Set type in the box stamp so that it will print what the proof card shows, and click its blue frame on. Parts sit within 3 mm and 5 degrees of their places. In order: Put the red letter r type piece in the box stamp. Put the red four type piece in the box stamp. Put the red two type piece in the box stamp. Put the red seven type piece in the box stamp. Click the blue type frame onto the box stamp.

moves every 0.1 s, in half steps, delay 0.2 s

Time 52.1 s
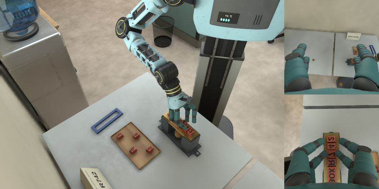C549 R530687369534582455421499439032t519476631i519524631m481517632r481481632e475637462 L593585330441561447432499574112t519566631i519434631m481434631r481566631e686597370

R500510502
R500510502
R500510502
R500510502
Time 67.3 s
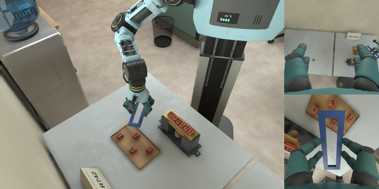C549 R490682384499600500401499512044t519470631i519531631m481531631r481470631e471634456 L593585330441561447432499574112t519566631i519434631m481434631r481566631e685597370

R645486463500410498500
R633500467500424498500
R605516476500444498500
R568534486500464498500
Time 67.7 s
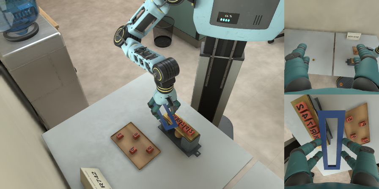C549 R514679377499600500410499457044t519470631i519531631m481531631r481470631e477641440 L593585330441561447432499574112t519566631i519434631m481434631r481566631e685597370

R534542495500480498500
R512540500
R504530502
R500516502498500498500
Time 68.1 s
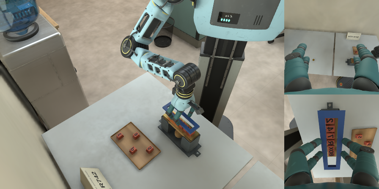C549 R526684375499600500421500439044t519470631i519531631m481531631r481470631e481643435 L593585330441561447432499574112t519566631i519434631m481434631r481566631e686597370

hold
hold
hold
R500506502
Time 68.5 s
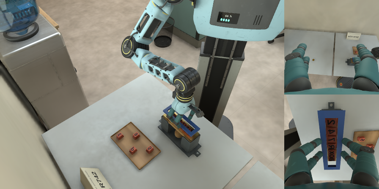C549 R526687375500600500421500438044t519470631i519531631m481531631r481470631e481644436 L593585330441561447432499574112t519566631i519434631m481434631r481566631e686597370

R500514500498502500500
R500520500
R500520502500502500500
R500518502
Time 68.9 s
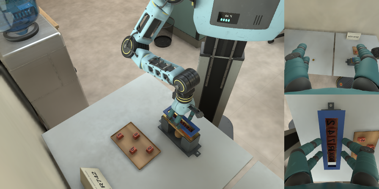C549 R526689374500600499421500439044t519470631i519531631m481531631r481470631e482644437 L593585330441561447432499574112t519566631i519434631m481434631r481566631e686597370

R500516502
R500510502
R500508502
hold
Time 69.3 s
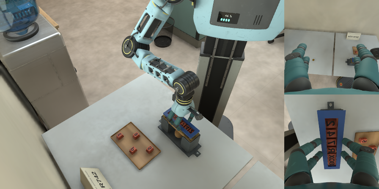C549 R526692375500600500421500439044t519470631i519531631m481531631r481470631e482644437 L593585330441561447432499574112t519566631i519434631m481434631r481566631e686597370

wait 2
R500504502
R500508502
R500514502
R500516502
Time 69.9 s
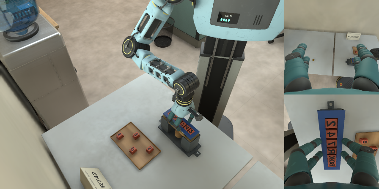C549 R526693374500600500421500439044t519470631i519531631m481531631r481470631e482644437 L593585330441561447432499574112t519566631i519434631m481434631r481566631e686597370

R500516502
R500518502
R498522502
R498524502t500512497m500481496r500518496
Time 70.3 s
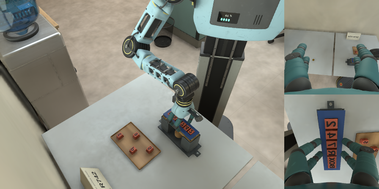C549 R526694374500600499421499439044t519470631i519531631m481531631r481470630e483644437 L593585330441561447432499574112t519566631i519434631m481434631r481566631e686597370

L498500500
Rt500514497i500479494m500480495r500520495
R500512500t500515497i500477494m500478494r500522494
R500504500i500476494m500477494r500523494
